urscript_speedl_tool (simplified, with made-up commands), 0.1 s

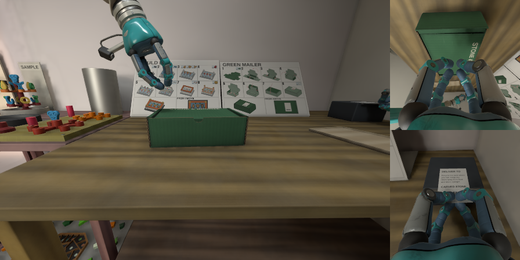R 700 47 489, 9 39 92, 69 64 -34, 4, tips 0 -10 119, 10 0 118, 0 8 118, -8 0 118. L -77 -16 338, 41 91 5, -68 26 69, 12, tips 0 13 123, 12 0 123, 0 -13 123, -13 0 123. Base. Head 0 17. Camera 125, 0 30 96, 100 0 0

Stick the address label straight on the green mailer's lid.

right: speedl(in_tool([0.003, -0.007, 0.003, 0.00, 0.00, 0.00]), a=5)
right: rq_move(255)
right: set_thumb([0.000, 0.099, -0.077])
right: set_index([-0.130, 0.000, -0.129])
right: set_middle([0.000, -0.131, -0.125])
right: set_ring([0.129, 0.000, -0.132])
left: speedl(in_tool([0.000, 0.000, 0.000, 0.00, 0.00, 0.00]), a=5)
left: rq_move(230)
left: set_thumb([0.000, 0.000, 0.000])
left: set_index([0.000, 0.000, 0.000])
left: set_middle([0.000, 0.000, 0.000])
left: set_ring([0.000, 0.000, 0.000])
set_base([0.000, 0.000, 0.00])
set_head([0.00, 0.00])
